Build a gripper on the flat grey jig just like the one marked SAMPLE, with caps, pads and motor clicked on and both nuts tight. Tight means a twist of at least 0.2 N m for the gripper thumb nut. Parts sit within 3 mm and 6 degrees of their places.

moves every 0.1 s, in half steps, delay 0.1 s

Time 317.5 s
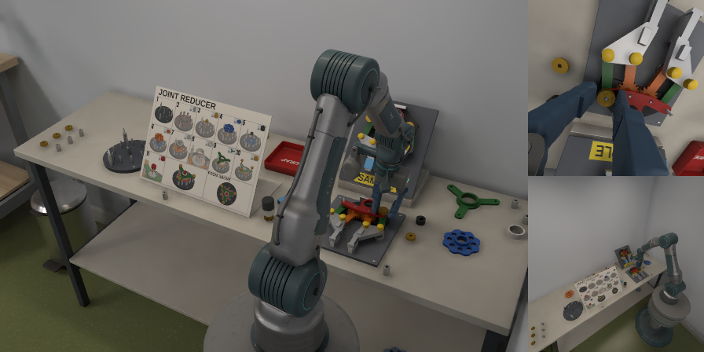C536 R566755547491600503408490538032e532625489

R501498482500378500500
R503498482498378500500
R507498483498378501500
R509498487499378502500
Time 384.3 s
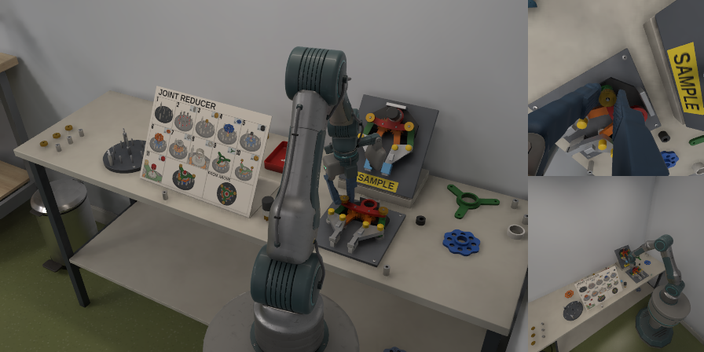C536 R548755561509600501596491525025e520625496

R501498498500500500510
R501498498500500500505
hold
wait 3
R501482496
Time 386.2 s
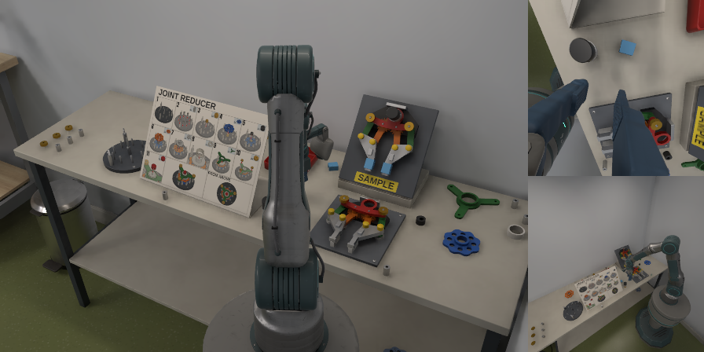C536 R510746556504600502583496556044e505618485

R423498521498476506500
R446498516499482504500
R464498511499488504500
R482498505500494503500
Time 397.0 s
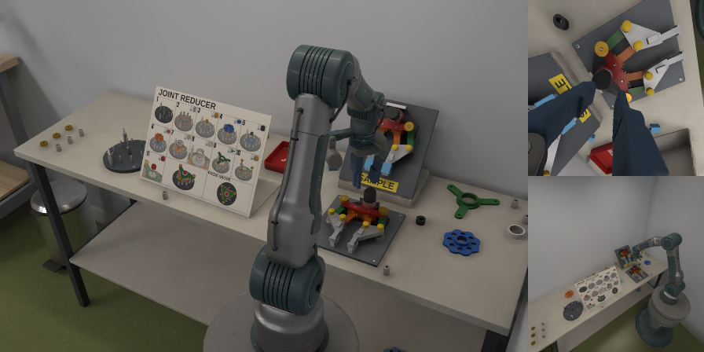C536 R554739557498600505404500471033e520619484

B490537500
B488549500
B486556500
R498498499 B485557500
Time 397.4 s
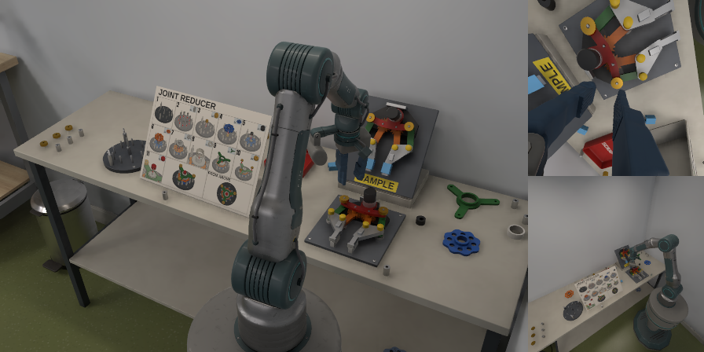C536 R542739563498600505404500471033e508619490

B486553500
B489544501
B493531501
B496515500
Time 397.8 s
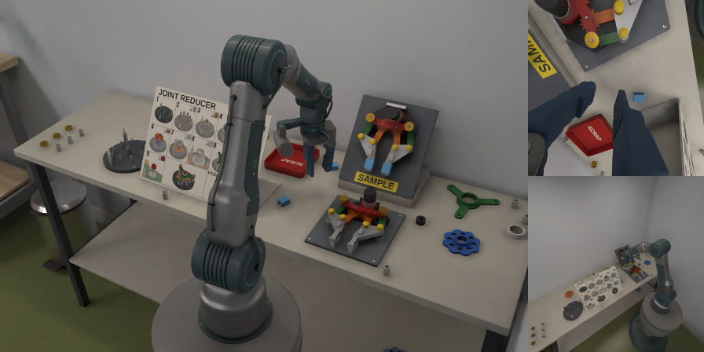C536 R521739573499600505404500471033e488619500

hold
hold
hold
hold
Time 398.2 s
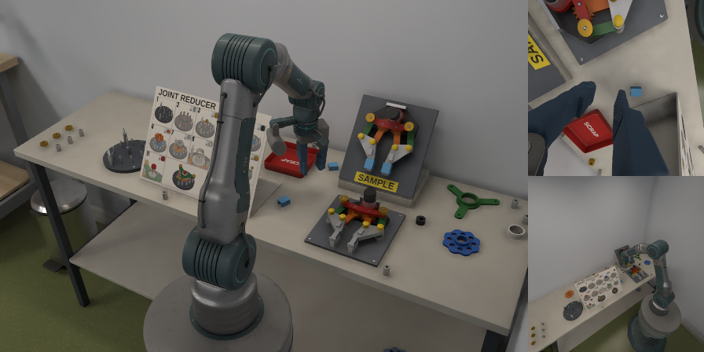C536 R519739574498600505404500471033e485619502

hold
hold
R497498497502486501500
R493498496502472501500
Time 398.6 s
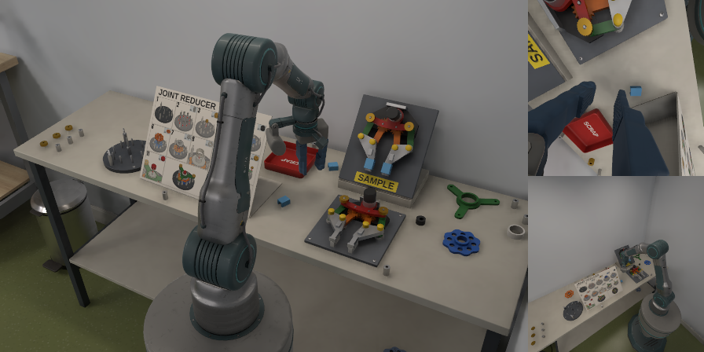C536 R518739575498600505404500471033e485619502

R489498496502456501500
R486496496504446502500
R484496496504440502500
R484496495503438502500
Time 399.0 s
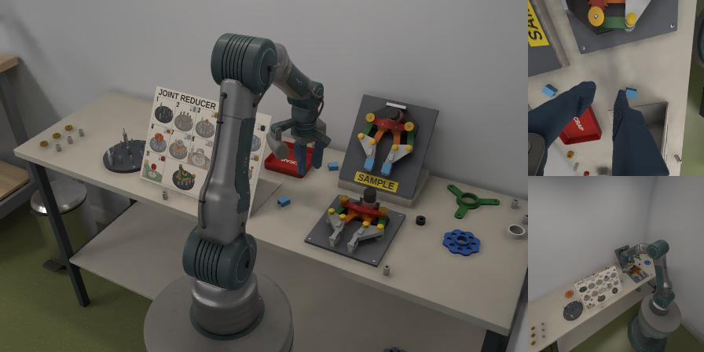C536 R516739574496600506419500441033e485619501

R482498493503436503500
R483498494503436503500
R484498495502436503500
R484498496501438506500
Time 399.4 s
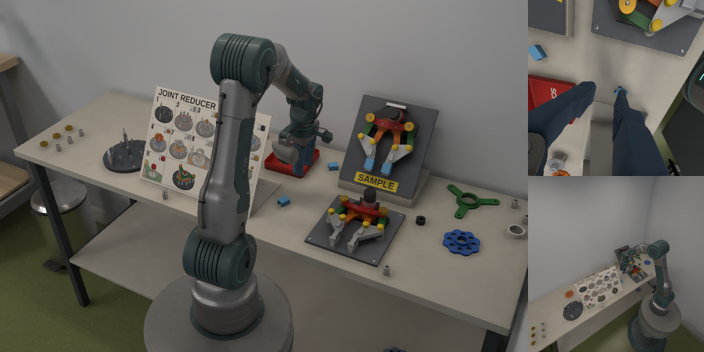C536 R513739574492600505449500414033e484619501

R483498492501438506500
R485498492501438504500
R484498493501436504500
R483498493500436504500
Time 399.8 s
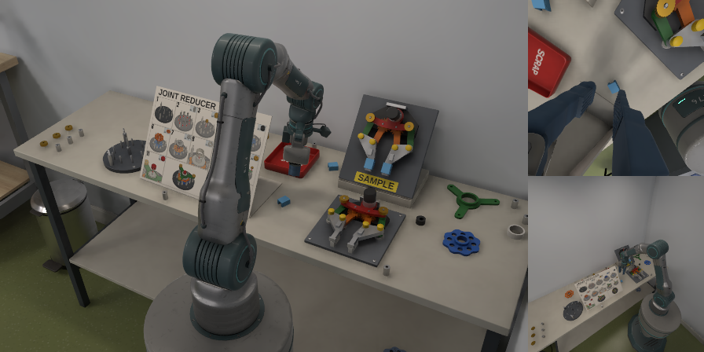C536 R510739573487599501491500400033e485619502

R484500493498438504500
R485502494497440504500
R488516493499448504500
R490534494499458504500
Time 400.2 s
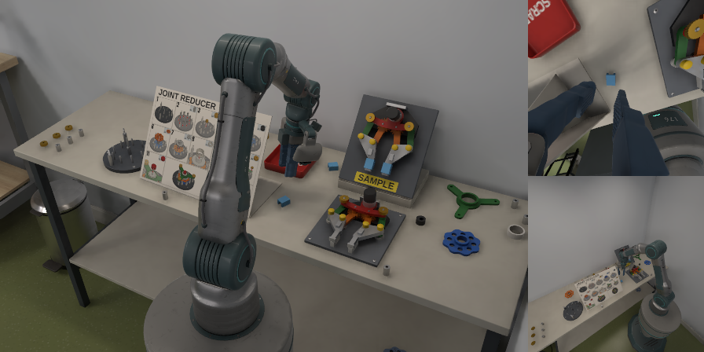C536 R506740572485599494536500407033e485620505

R494552495499472502500
R497560498500484500500
R498552496
R499536497500498500500
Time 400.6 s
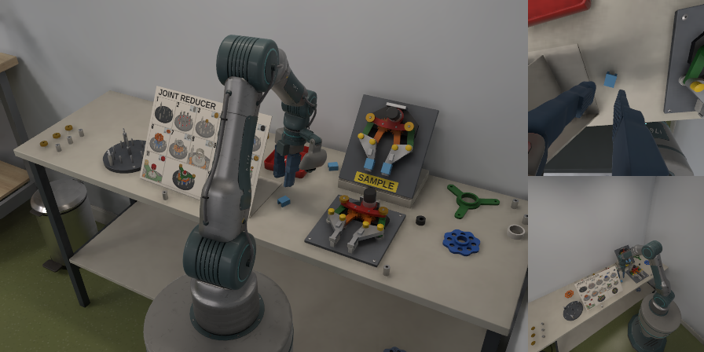C536 R505751571485598490556500417033e487625513

R499516497
hold
hold
hold
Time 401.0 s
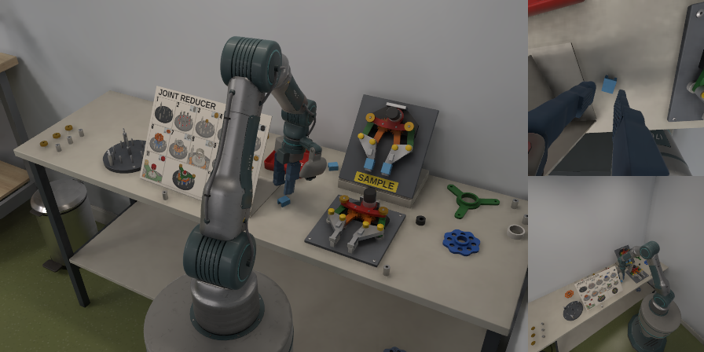C536 R505755571485598489557500418033e488626514

R499506502
R498518503
R499532502
R500536500
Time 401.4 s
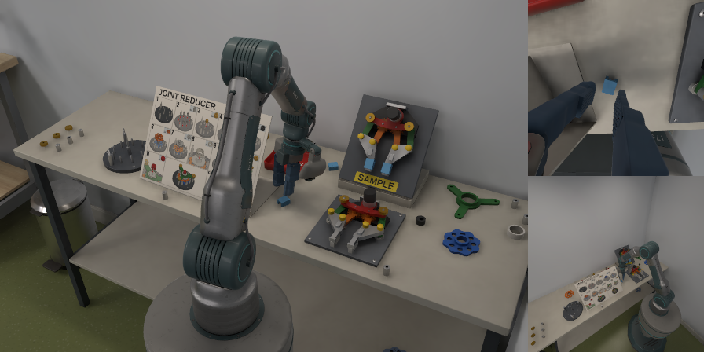C536 R505756572485598489556500417033e488627516

R499536497
R499532497
R499524497
R498514499
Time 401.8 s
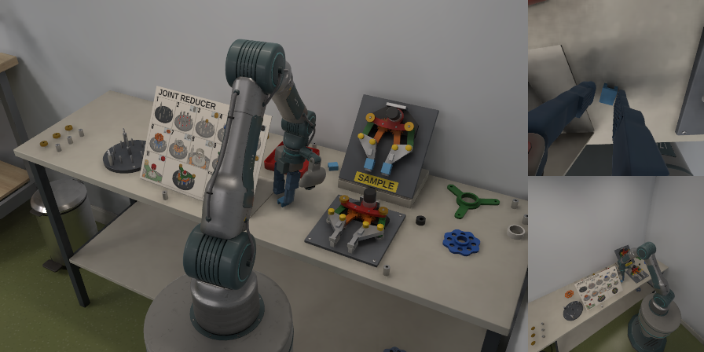C536 R504764572485598489556500417033e490630520

R498504499
R498500499
hold
R501498498502500501467
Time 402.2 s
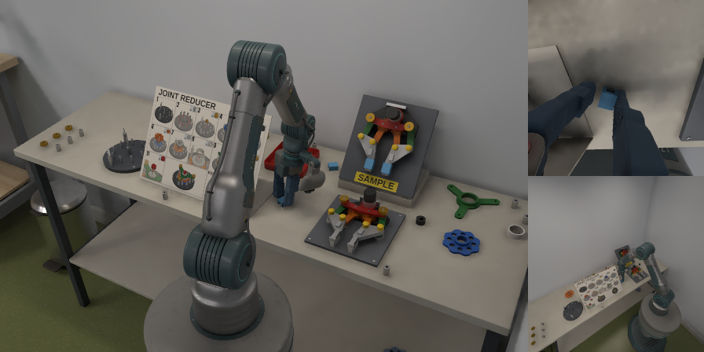C536 R504766572485598489556500417033e490631521

hold
hold
hold
hold
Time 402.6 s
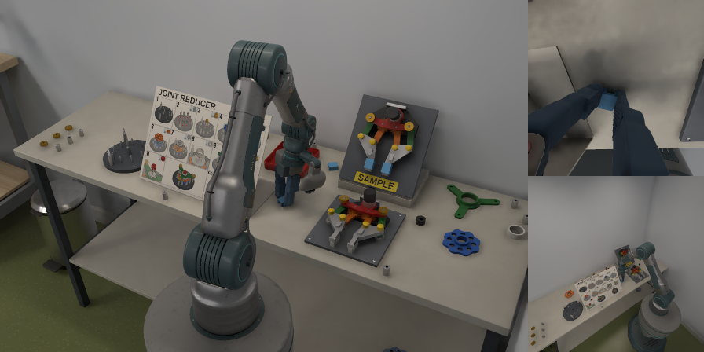C536 R504766572484598490556501417022e490631521

hold
hold
hold
R497498498
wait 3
R499482497
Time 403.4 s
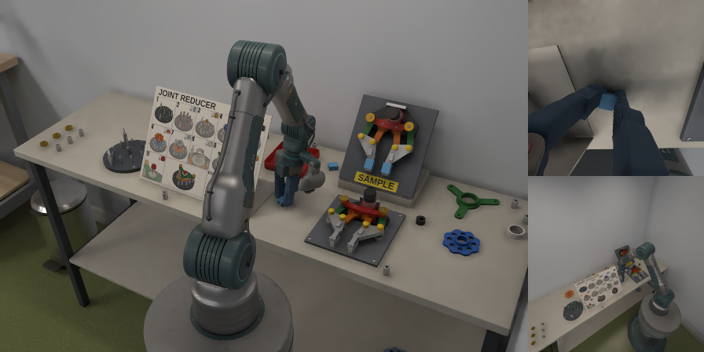C536 R504766572484598490556501417022e490631521

R501462496500504500500
R508438488501514498500
R513430480500528500500
R522438469499544502500
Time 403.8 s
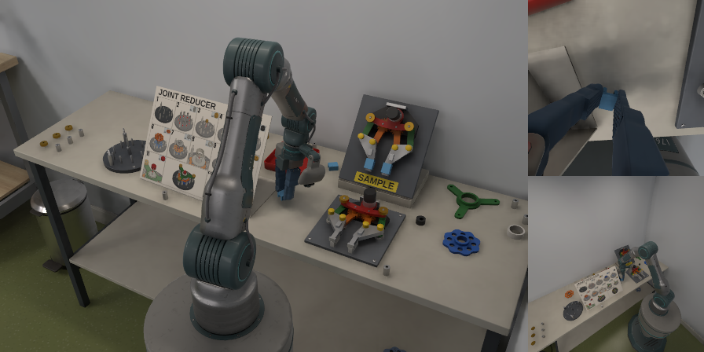C536 R505758571485598492551501414022e489627517

R529456461499558502500
R533474456499564502500
R531484453500566500500
R531492455500566500500
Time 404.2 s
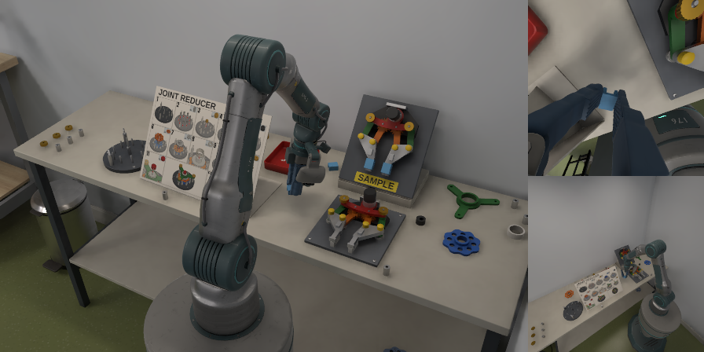C536 R511750564481598498512501401022e489622506

R531496456500566500500
R534498456498566500500
R533498458498566500500
R533498457500564500500
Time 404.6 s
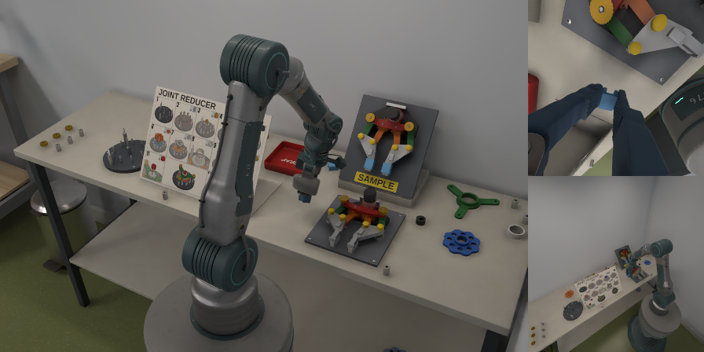C536 R517750555482598507465500406022e490619497

R531498456500564500500
R532498456500566500500
R533498458500566500500
R533498457500566500500
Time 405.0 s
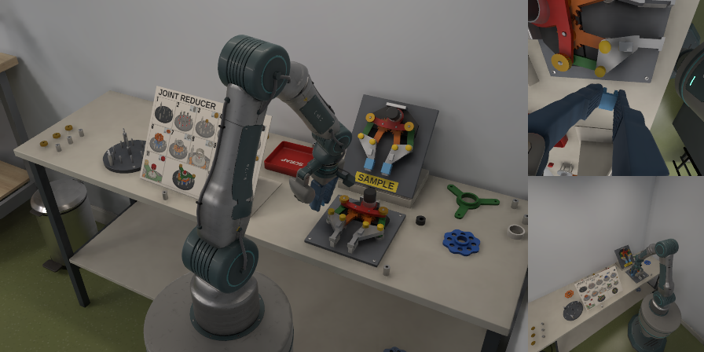C536 R524750546487598515426500433022e490616490

R534498455500566500500
R533498455500566500500
R533498454500564500500
R532498454500564500500
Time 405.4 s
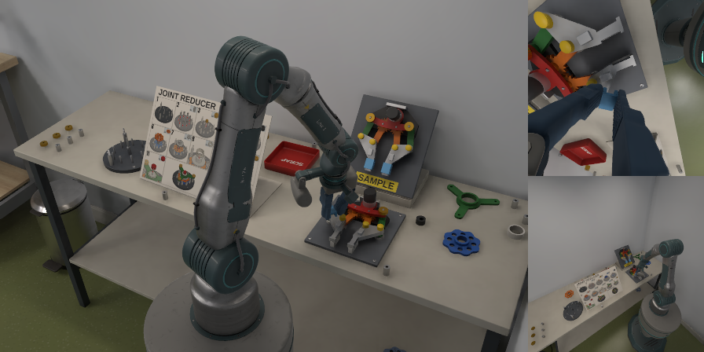C536 R532750537494598520403499474022e489615484

R534498456500566500500
R534500455500566500500
R533504455500564500500
R530508459500560498500
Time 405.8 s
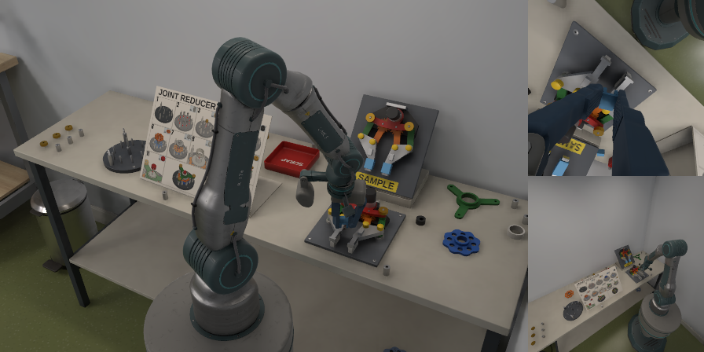C536 R539750528503598521402499521022e488614480

R525512464499552498500
R517518476499534498500
R507520487500516500500
R500514496500506500500
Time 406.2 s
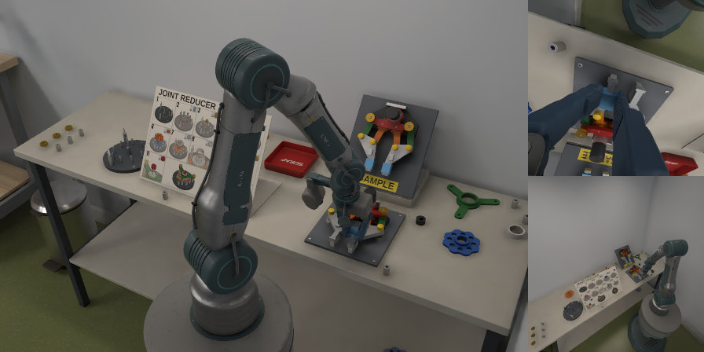C536 R544753522510598518414499550022e489614479

hold
hold
hold
hold
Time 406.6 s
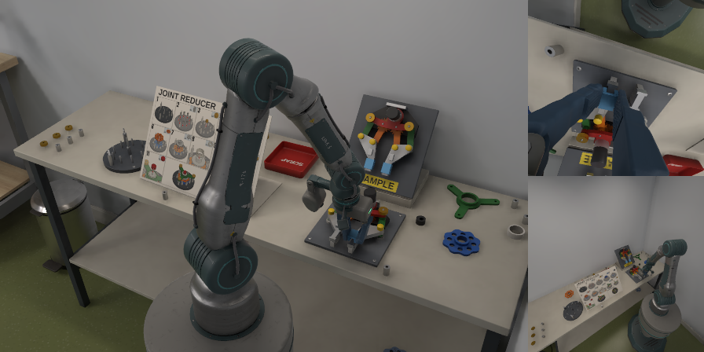C536 R544755522510598518414499552023e491614480

hold
hold
R498498501
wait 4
R497502499500502500500
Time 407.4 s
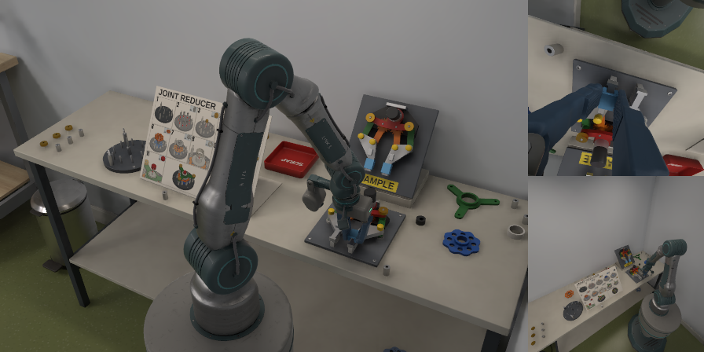C536 R544755522510598518414499552023e491614480

R498506501
R498508501500502500500
R498508501
R497510499
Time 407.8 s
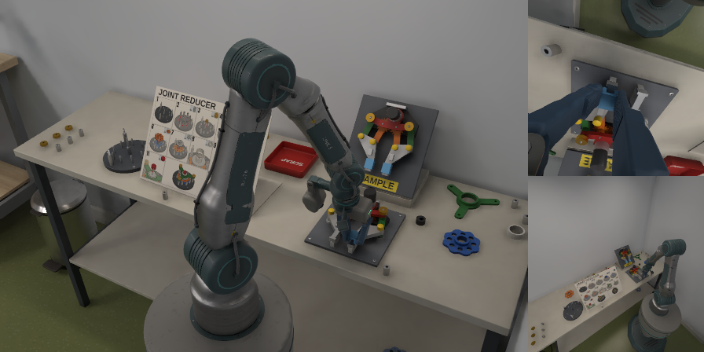C536 R544756523510598518415499553023e492615481

R497510499
R497512499
R497516499
R497518499
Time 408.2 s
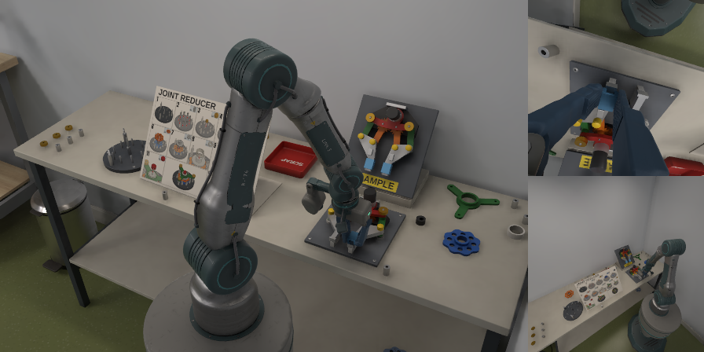C536 R543757522511598519415499553023e493615482

R497518499
R498520501
R498520501498500501500
R498498501500500500500
